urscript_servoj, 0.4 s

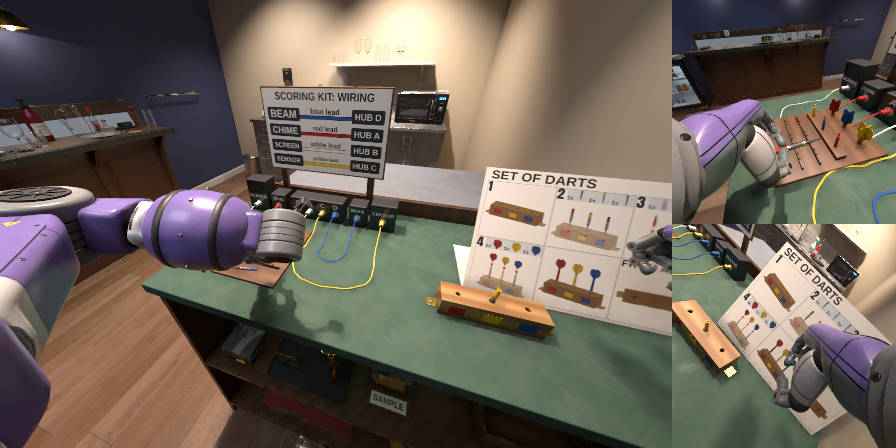R joints -32 135 48 73 129 -44 -22, 640 -269 167, 0 0 -100, 84 54 0, 10, tips 18 30 106, 18 65 108, 6 43 74, -10 40 66. L joints 108 72 -93 130 42 -115 166, 439 393 85, 47 19 -86, 26 -96 -7, 0, tips 18 -36 106, 19 -55 108, 7 -44 67, -10 -41 60. Torso joints 417. Base. Head 30 33. Camera 168 45 438, 72 43 -54, 51 -86 0
servoj([-0.5559, 2.3540, 0.8362, 1.2748, 2.2600, -0.7700, -0.3786]) # right
rq_move(230) # right
set_thumb([0.018, 0.030, 0.106]) # right
set_index([0.018, 0.065, 0.108]) # right
set_middle([0.006, 0.043, 0.074]) # right
set_ring([-0.010, 0.040, 0.066]) # right
servoj([1.8865, 1.2628, -1.6159, 2.2714, 0.7289, -2.0124, 2.8971]) # left
rq_move(255) # left
set_thumb([0.018, -0.036, 0.106]) # left
set_index([0.019, -0.055, 0.108]) # left
set_middle([0.007, -0.044, 0.067]) # left
set_ring([-0.010, -0.041, 0.060]) # left
set_torso([0.417])
set_base([0.000, 0.000, 0.0000])
set_head([0.5307, 0.5740])

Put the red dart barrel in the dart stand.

servoj([-0.5512, 2.3537, 0.8365, 1.2751, 2.2602, -0.7727, -0.3779]) # right
rq_move(229) # right
set_thumb([0.018, 0.029, 0.106]) # right
servoj([2.3117, 1.1426, -2.0251, 2.3337, 0.7796, -2.0106, 2.8325]) # left
set_thumb([0.018, -0.038, 0.105]) # left
set_index([0.019, -0.052, 0.107]) # left
set_torso([0.415])
set_base([0.000, 0.000, 0.0001])
